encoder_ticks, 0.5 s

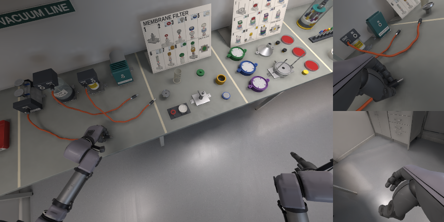R joints -16 37 129 2 -96 152, 396 -468 206, 70 3 -71, -39 -82 -41, 45, tips 15 17 124, 23 77 126, 5 77 125, -11 40 66, -27 38 59. L joints -29 22 112 3 -46 33, 330 381 15, 2 -7 -100, -96 -28 0, 13, tips 15 -32 125, 22 -60 126, 5 -60 125, -11 -40 67, -27 -37 60. Torso joints 538. Base. Camera 217 14 827, 38 9 -92, 24 -97 0
1861,2471,3516,2075,957,3779,45,15,17,124,23,77,126,5,77,125,-11,40,66,-27,38,59,1714,2299,3320,2087,1522,2423,13,15,-32,125,22,-60,126,5,-60,125,-11,-40,67,-27,-37,60,538,0,0,2048

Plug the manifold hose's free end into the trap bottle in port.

1860,2473,3516,2076,957,3780,45,15,16,124,24,78,125,5,78,125,-12,40,66,-27,38,59,1713,2298,3318,2089,1521,2423,0,18,-62,112,21,-42,119,5,-47,119,-11,-40,64,-27,-37,58,538,0,0,2048
